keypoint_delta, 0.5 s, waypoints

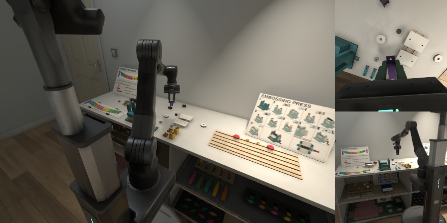R 36 486 1029, 1 100 0, 100 -1 -2, 21. Base. Camera 654, 1 49 87, 100 -1 0

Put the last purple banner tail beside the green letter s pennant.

R327478600520500506475500493 B500500500
